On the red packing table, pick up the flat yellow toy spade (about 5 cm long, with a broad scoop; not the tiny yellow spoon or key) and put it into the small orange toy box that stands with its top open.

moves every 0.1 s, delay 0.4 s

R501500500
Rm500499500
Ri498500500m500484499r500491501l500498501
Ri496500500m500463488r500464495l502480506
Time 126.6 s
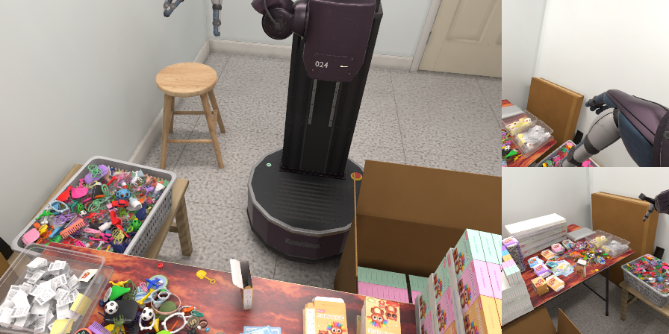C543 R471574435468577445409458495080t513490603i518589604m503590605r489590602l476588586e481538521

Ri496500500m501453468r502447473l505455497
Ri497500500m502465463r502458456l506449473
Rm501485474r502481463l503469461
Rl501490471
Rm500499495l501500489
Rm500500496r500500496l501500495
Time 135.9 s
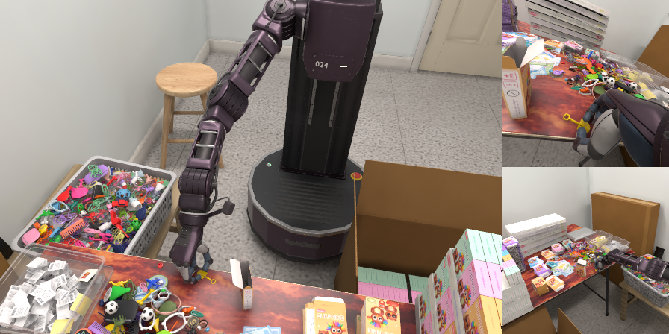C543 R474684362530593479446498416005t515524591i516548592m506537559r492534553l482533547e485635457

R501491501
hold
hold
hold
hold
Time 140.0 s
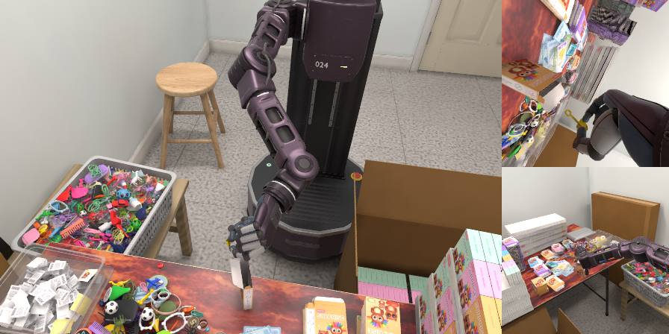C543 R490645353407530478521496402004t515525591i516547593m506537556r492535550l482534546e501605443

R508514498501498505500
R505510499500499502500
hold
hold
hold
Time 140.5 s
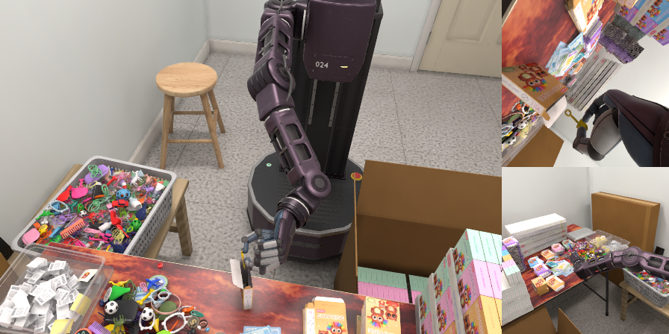C543 R496650350404511473528505404004t515525591i516547593m506537556r492535550l482534546e512612442

R500502501499497501500
R500506501498495502500
R500509501
R501511501
R502511501500499500500
R502511501
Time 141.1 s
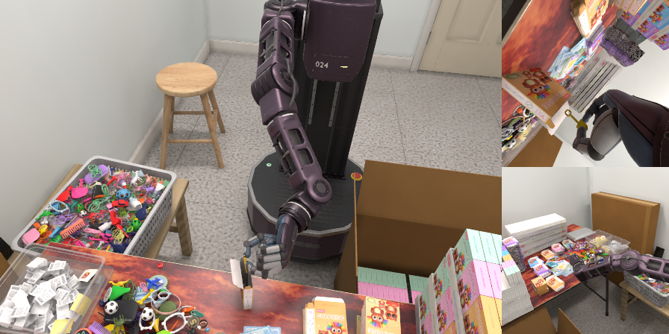C543 R497652350405510471529505405004t515525591i516547593m506537556r492535550l482534546e513615442

R501507501
R501504501
R501501500
hold
hold
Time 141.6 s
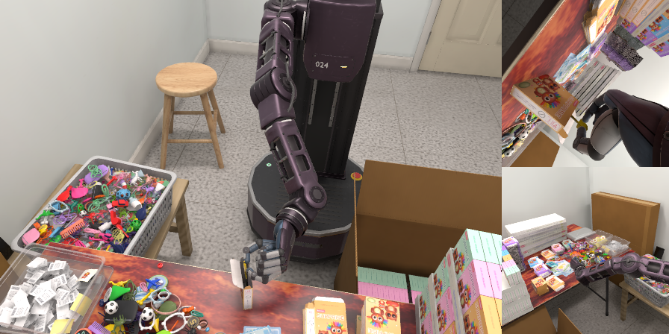C543 R497657350406508467533504406004t515525591i516547593m506537556r492535550l482534546e513619442

hold
Rt499501499i500498498m500500501r500500501
Rt499498500i499504499m500500503r500499502l501499502
Rt498494501i498511499m500500505r500498503l500499503
Rt499493500i498513499m500500502r500498503l500500502
Ri499510500m500500502r500500502l500500501
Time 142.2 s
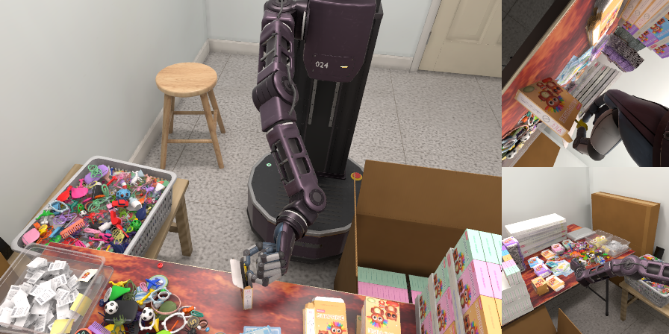C543 R497659350406508467533504406004t515525591i516547593m506537556r492535550l482534546e514620443

Rm500500502l500500501
Rt500499500r500501501
Rr500500501l500500501
R501496501r500500501
R501490501
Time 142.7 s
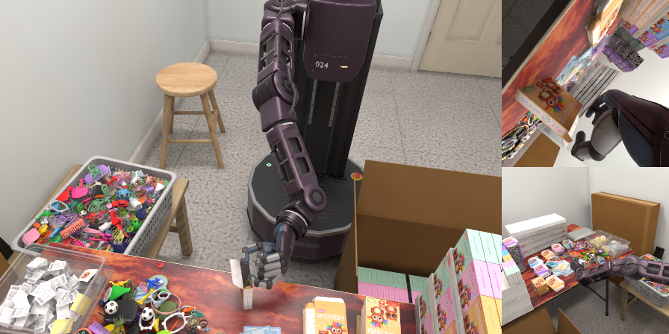C543 R497659350406508467533504406017t514519591i514560591m506537560r492533554l482534548e514620443

R504482504
R509475509
R514468515
R516464518
R516465517
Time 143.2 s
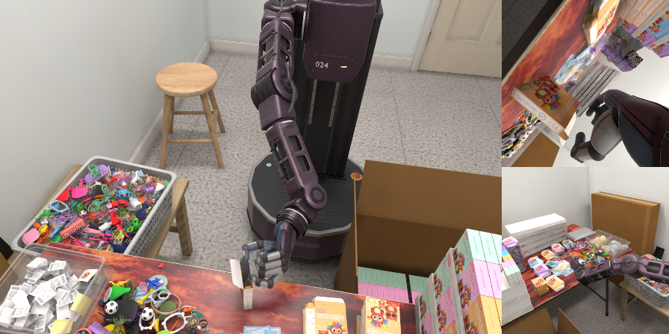C543 R498657350406508467533504406018t514518591i514561592m506537562r492534555l482533549e514619442

R513471514
R510480509
R505490505
hold
hold
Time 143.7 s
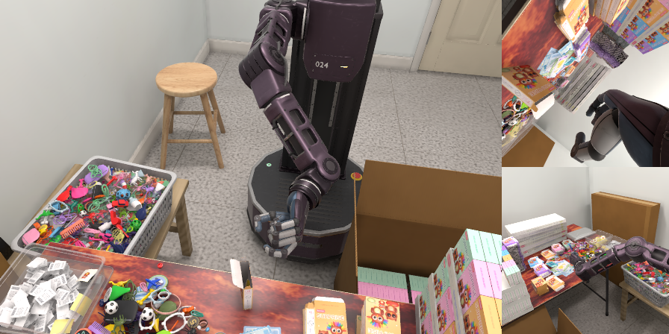C543 R504642357406508467534504406018t514518591i514561592m506537562r492534555l482533549e507603442

hold
hold
hold
hold
hold
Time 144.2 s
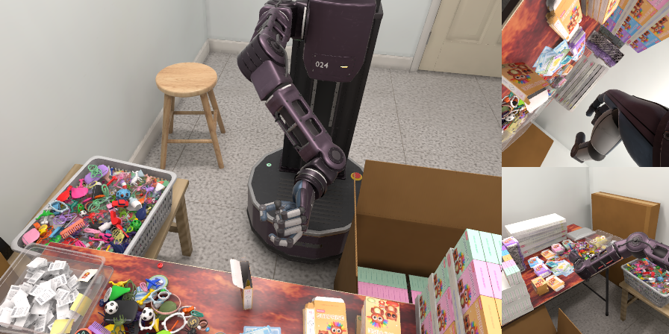C543 R505638358406508467533504406018t514518591i514561592m506537562r492534555l482533549e506598442

hold
hold
hold
hold
hold
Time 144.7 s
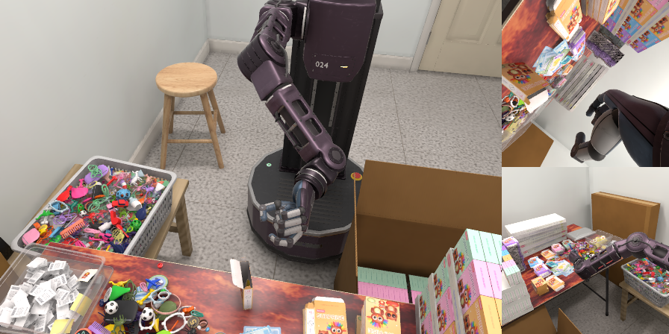C543 R505638358406508467533504406018t514518591i514561592m506537562r492534555l482533549e506598442

done
